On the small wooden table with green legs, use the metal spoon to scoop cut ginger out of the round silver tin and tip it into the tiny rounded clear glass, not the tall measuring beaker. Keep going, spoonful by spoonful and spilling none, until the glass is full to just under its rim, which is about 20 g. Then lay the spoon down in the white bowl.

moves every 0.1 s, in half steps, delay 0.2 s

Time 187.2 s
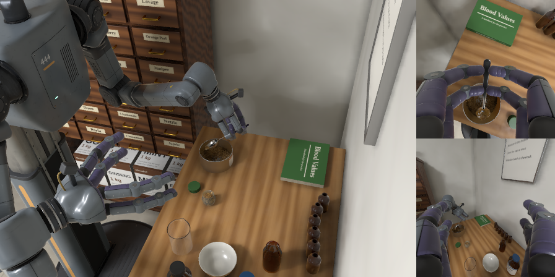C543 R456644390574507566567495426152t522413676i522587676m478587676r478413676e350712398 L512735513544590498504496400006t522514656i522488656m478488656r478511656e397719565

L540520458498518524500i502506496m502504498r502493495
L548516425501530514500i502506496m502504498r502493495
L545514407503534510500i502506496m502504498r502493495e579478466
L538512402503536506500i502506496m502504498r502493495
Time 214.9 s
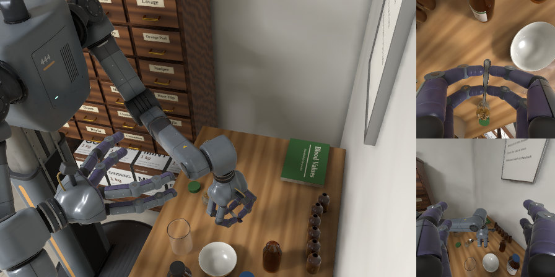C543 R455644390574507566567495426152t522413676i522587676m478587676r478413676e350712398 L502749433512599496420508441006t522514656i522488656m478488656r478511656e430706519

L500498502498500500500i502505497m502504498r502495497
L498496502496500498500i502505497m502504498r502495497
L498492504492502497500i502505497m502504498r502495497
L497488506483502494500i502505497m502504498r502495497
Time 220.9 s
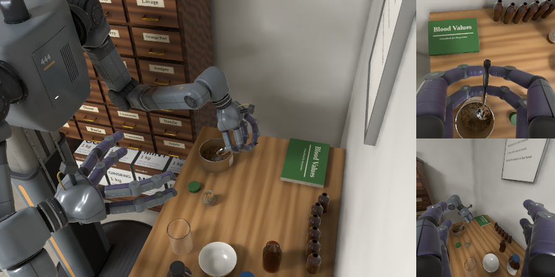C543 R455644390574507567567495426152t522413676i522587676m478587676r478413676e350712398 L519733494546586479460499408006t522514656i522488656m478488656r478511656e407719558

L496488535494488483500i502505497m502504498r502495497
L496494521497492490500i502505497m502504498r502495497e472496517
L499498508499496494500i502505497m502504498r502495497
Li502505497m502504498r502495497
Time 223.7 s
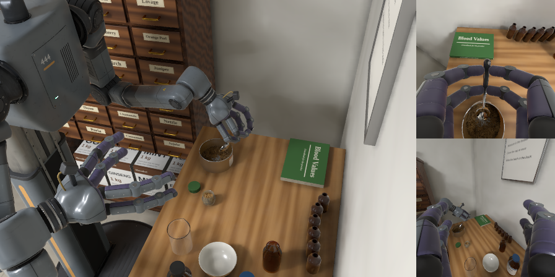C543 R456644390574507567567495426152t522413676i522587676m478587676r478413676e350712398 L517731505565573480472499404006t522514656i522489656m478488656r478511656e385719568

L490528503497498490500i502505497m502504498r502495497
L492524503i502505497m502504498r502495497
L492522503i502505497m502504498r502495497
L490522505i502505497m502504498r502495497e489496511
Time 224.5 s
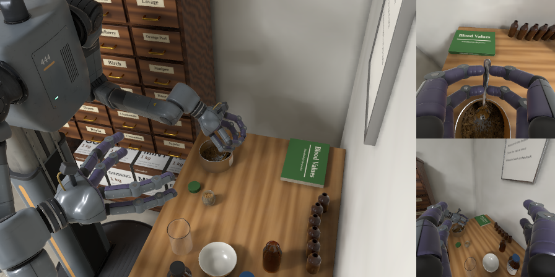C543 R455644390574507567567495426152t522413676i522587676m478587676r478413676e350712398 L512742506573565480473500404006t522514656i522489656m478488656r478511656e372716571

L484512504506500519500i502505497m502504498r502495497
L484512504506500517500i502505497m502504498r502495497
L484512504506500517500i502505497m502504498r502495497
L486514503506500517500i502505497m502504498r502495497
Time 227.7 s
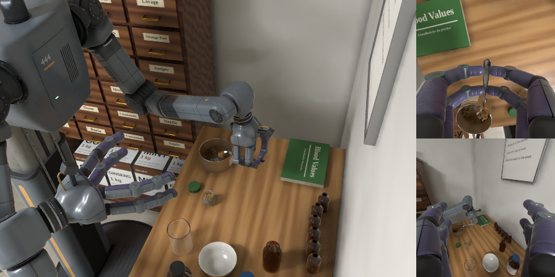C543 R456644390574507566567495426152t522413676i522587676m478587676r478413676e350712398 L522742480518598494447504415006t522514656i522489656m478489656r478511656e427714542

L469514397502524502500i502505497m502504498r502495497e516484456
L462512401502520502500i502505497m502504498r502495497e505488455
L452510406500518502500i502505497m502504498r502495497e495490456
L449506415498514500500i502505497m502504498r502495497e488494461
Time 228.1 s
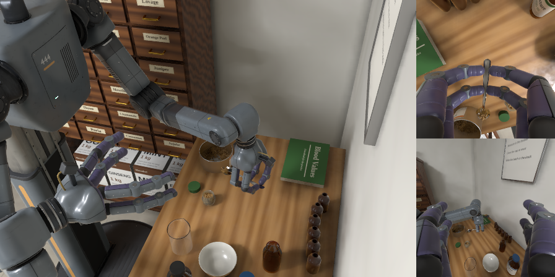C543 R456644390574507566567495426152t522413676i522587676m478587676r478413676e350712398 L519746457513599494431505428006t522514656i522489656m478489656r478511656e433709531

L449504433498510500500i502505497m502504498r502495497e485498469
L457502452500506500500i502505497m502504498r502495497e486502479
L471502471i502505497m502504498r502495497e489502487
L484502484498502500500i502505497m502504498r502495497
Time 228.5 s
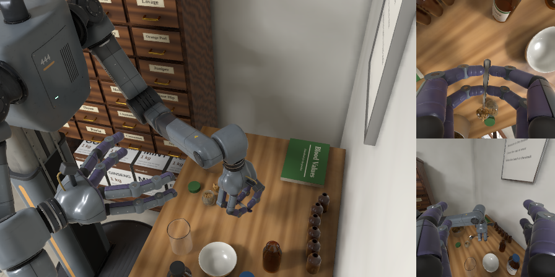C543 R455644390574507566567495426152t522413676i522587676m478587676r478413676e350712398 L508747439512599493423505436006t522514656i522489656m478489656r478511656e431707522

L493500493i502505498m502504498r502495497
Li502505498m502504498r502495497
Li502505497m502504498r502495497
Li502505497m502504498r502495497
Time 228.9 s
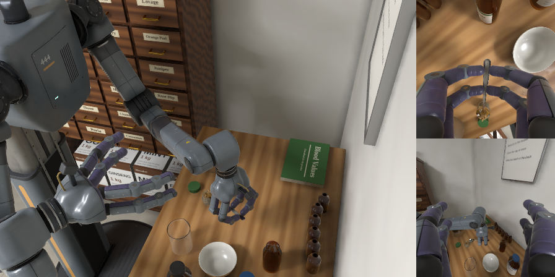C543 R455644390574507566567495426152t522413676i522587676m478587676r478413676e350712398 L504748434512599492422505437006t522514656i522489656m478489656r478511656e430707520

Li502505497m502504498r502495497
Li502505497m502504498r502495497
Li502505497m502504498r502495497
Li502505497m502504498r502495497
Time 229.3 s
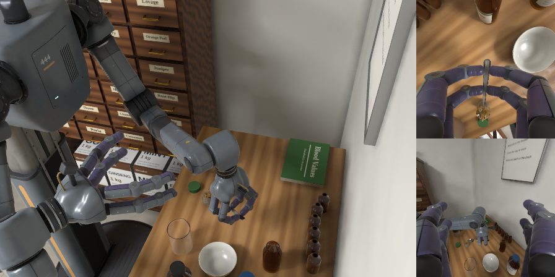C543 R455644390574507566567495426152t522413676i522587676m478587676r478413676e350712398 L504748434512599492422504437006t522514656i522489656m478489656r478511656e430707520

L498496502498500498500i502505497m502504498r502495497
L496492504493500493500i502505497m502504498r502495497
L495488507489500489500i502505497m502504498r502495497
L493486509482500486500i502505497m502504498r502495497
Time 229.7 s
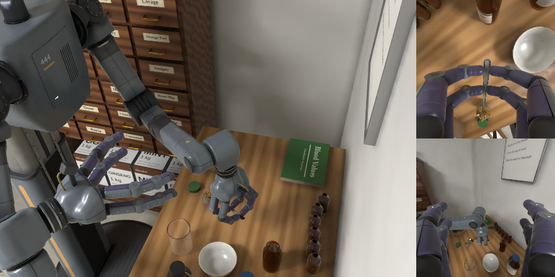C543 R455644390574507566567495426152t522413676i522587676m478587676r478413676e350712398 L504747434512599491422504437006t522514656i522489656m478489656r478511656e429708520

L491482513478498482500i502505497m502504498r502495497
L490478515476498480500i502505497m502504498r502495497
L488474515476500480500i502505497m502504498r502495497
L486474518476500480500i502505497m502504498r502495497
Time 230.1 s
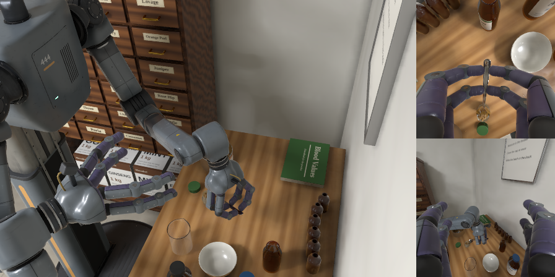C543 R455644390574507567567495426152t522413676i522587676m478587676r478413676e350712398 L503744436523595479423505436006t522514656i522489656m478489656r478511656e423713529

L486474520476500480500i502505497m502504498r502495497
L484474522474500481500i502505497m502504498r502495497e453514567
L484474522476500482500i502505497m502504498r502495497
L486478520478500484500i502505497m502504498r502495497
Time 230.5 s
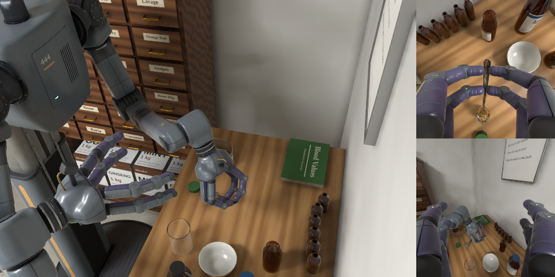C543 R455644390574507567567495426152t522413676i522587676m478587676r478413676e350712398 L501738439537585463424504435006t522514656i522489656m478489656r478511656e412719542

L488482519480500486500i502505497m502504498r502495497
L486484518480500486500i502505497m502504498r502495497
L486484518480500486500i502505497m502504498r502495497
L486484520480500486500i502505497m502504498r502495497
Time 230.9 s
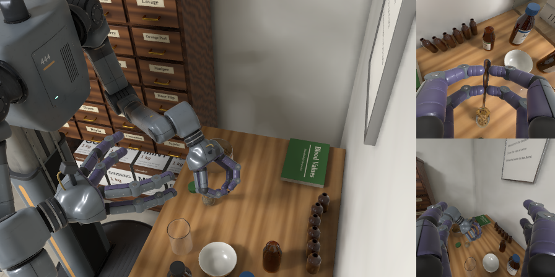C543 R455644390574507567567495426152t522413676i522587676m478587676r478413676e350712398 L498733443547572449424503435006t522514656i522489656m478489656r478511656e402720554

L484486522480500484500i502505497m502504498r502495497
L483486526478500484500i502505497m502504498r502495497
L483486526476500484500i502505497m502504498r502495497
L481488526476500482500i502505497m502504498r502495497
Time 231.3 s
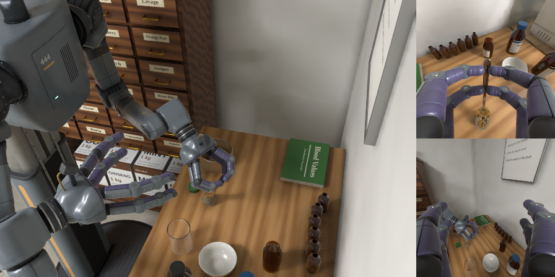C543 R455644390574507567567495426152t522413676i522587676m478587676r478413676e350712398 L495728447554558439425501434006t522514656i522489656m478489656r478511656e391720564

L481492528476500482500i502505497m502504498r502495497
L479492526478500482500i502505497m502504498r502495497
L481494526480500484500i502505497m502504498r502495497
L486498520485500488500i502505497m502504498r502495497
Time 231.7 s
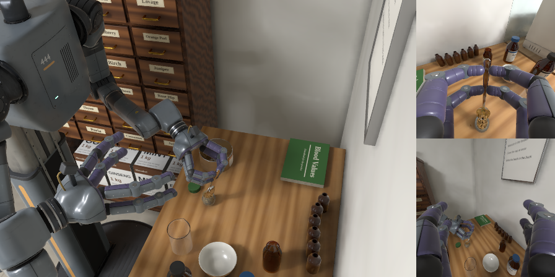C543 R455644390574507567567495426152t522413676i522587676m478587676r478413676e350712398 L491725452560540430424498435006t522514656i522489656m478489656r478511656e378716575

L495500511491498493500i502505497m502504498r502495497
Li502505497m502504498r502495497
L500496498i502505497m502504498r502495497
L500492498i502505497m502504498r502495497
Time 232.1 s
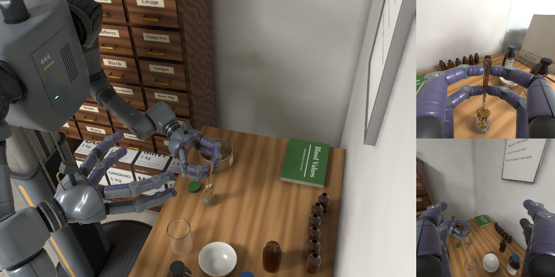C543 R455644390574507567567495426152t522413676i522587676m478587676r478413676e350712398 L488724456563526427425498434006t522514656i522489656m478489656r478511656e369713578

L500492500i502505497m502504498r502495497e509500509
L502494498502500502500i502505497m502504498r502495497e517502508
L507496491509500507500i502505497m502504498r502495497e528508497
L514500480515500512500i502505497m502504498r502495497e545516483
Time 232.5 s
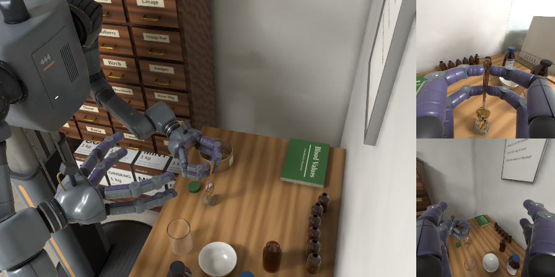C543 R455644390574507566567495426152t522413676i522587676m478587676r478413676e350712398 L488722456563526427425498434006t522514656i522489656m478489656r478511656e369713579

L521504472524500518500i502505497m502504498r502495497e567524469
L527508465530502521500i502505497m502504498r502495497e584526455
L527512465531502523500i502505497m502504498r502495497e589522443
L525516467531500525500i502505497m502504498r502495497e588518437
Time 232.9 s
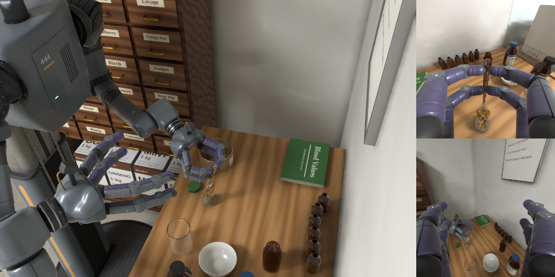C543 R455644390574507566567495426152t522413676i522587676m478587676r478413676e350712398 L490723452561539431425499434006t522514656i522489656m478489656r478511656e379716575

L523514469533500523500i502505497m502504498r502495497
L521514472533500523500i502505497m502504498r502495497
L517518472533500525500i502505497m502504498r502495497
L517520474531500525500i502505497m502504498r502495497
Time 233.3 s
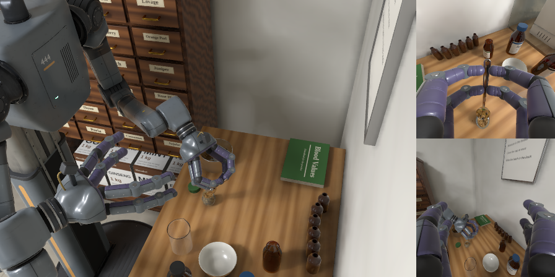C543 R455644390574507566567495426152t522413676i522587676m478587676r478413676e350712398 L496727445552564443425502434006t522514656i522489656m478489656r478511656e397720562

L517522474531500523500i502505497m502504498r502495497
L518526476533500523500i502505497m502504498r502495497
L518528478533500523500i502505497m502504498r502495497
L523522488531500523500i502505497m502504498r502495497
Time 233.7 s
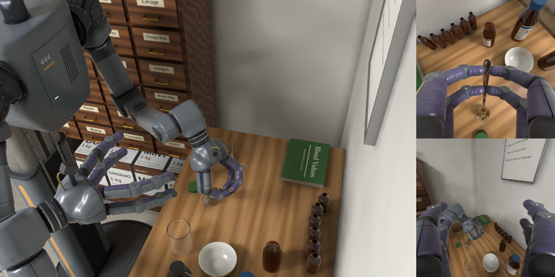C543 R455644390574507566567495426152t522413676i522587676m478587676r478413676e350712398 L500733440539583460424504435006t522514656i522489656m478489656r478511656e413719545

L537512508529502523500i502505497m502504498r502495497
L548500537522504520500i502505497m502504498r502495497e560468476
L553488569513504513500i502505497m502504497r502495497e545480511
L550482593503506506500i502505497m502504497r502495497e523496544
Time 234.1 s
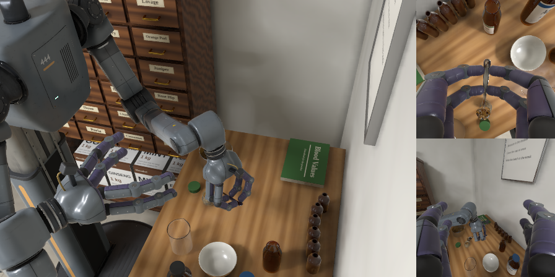C543 R455644390574507566567495426152t522413676i522587676m478587676r478413676e350712398 L503738438525594479423506436006t522514656i522489656m478489656r478511656e426712530

L535480605492510499500i502505497m502504498r502495497
L515482607483510494500i502505497m502504498r502495497
L493482603475510489500i502505497m502504498r502495497
L478484597470510485500i502505497m502504498r502495497
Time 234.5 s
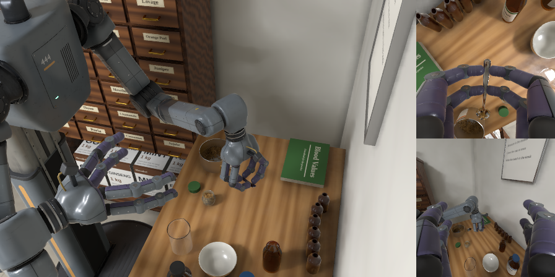C543 R456644390574507566567495426152t522413676i522587676m478587676r478413676e350712398 L515735457517597483419504441006t522514656i522489656m478489656r478511656e431711538

L471488591468510483500i502505497m502504498r502495497
L470490583470510485500i502505497m502504498r502495497
L471494571472508487500i502505497m502504498r502495497
L475498551479506490500i502505497m502504498r502495497
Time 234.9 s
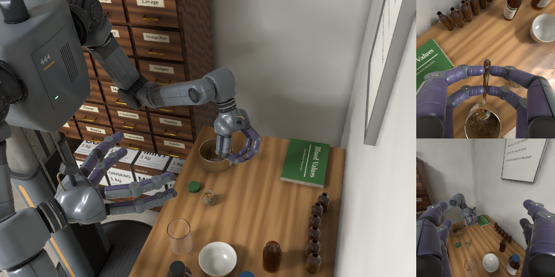C543 R455644390574507567567495426152t522413676i522587676m478587676r478413676e350712398 L512732475524590464416501446006t522514656i522489656m478489656r478511656e414717559

L483500530487504493500i502505497m502504498r502495497
L491500513494500497500i502505497m502504498r502495497
Li502505497m502504498r502495497
Li502505497m502504498r502495497
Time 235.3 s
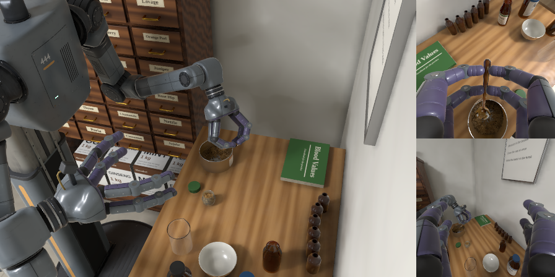C543 R455644390574507567567495426152t522413676i522587676m478587676r478413676e350712398 L506730489530578446413500451006t522514656i522489656m478489656r478511656e397718570

Li502505497m502504498r502495497
Li502505497m502504498r502495497
Li502505497m502504498r502495497
Li502505497m502504498r502495497
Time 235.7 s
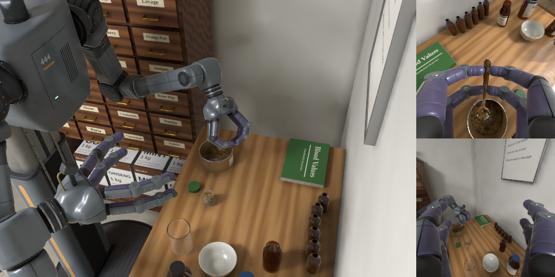C543 R455644390574507567567495426152t522413676i522587676m478587676r478413676e350712398 L506730489531578445413500451006t522514656i522489656m478489656r478511656e396718571

L498502502498502500500i502505497m502504498r502495497
L498506504494502499500i502505497m502504498r502495497
L497512508490502497500i502505497m502504498r502495497
L495516511485502495500i502505497m502504498r502495497
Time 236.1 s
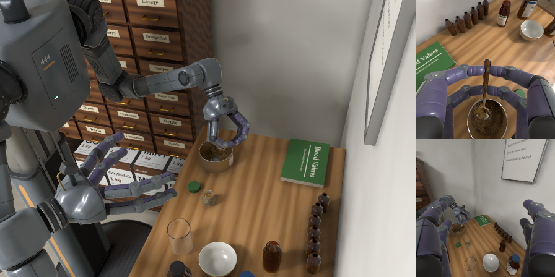C543 R455644390574507566567495426152t522413676i522587676m478587676r478413676e350712398 L506730490530577444412499452006t522514656i522489656m478489656r478511656e395718571

L495522513483504496500i502505497m502504498r502495497
L495526515485504495500i502505497m502504498r502495497
L495528513489502495500i502505497m502504498r502495497
L497526506494500497500i502505497m502504498r502495497
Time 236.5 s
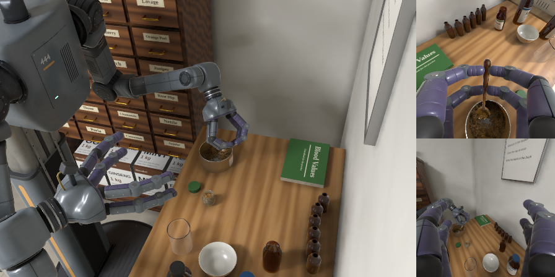C543 R455644390574507567567495426152t522413676i522587676m478587676r478413676e350712398 L505734492531570435411496454006t522514656i522489656m478489656r478511656e389718572

L496524504i502505497m502504498r502495497
L495522507498500500500i502505497m502504498r502495497
L495520511502500502500i502505497m502504498r502495497
L495516513511500505500i502505497m502504498r502495497
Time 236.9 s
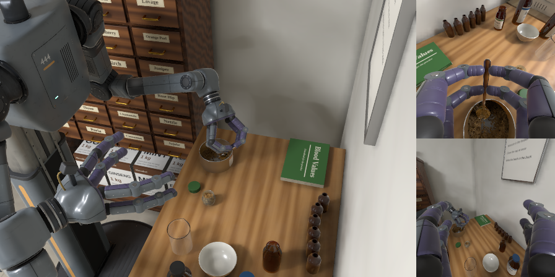C543 R455644390574507566567495426152t522413676i522587676m478587676r478413676e350712398 L504740493532566432411496455006t522514656i522489656m478489656r478511656e383717573

L495512515517500508500i502505497m502504498r502495497
L495512513519500510500i502505497m502504498r502495497
L495516513519500510500i502505497m502504498r502495497
L495518513519500510500i502505497m502504498r502495497
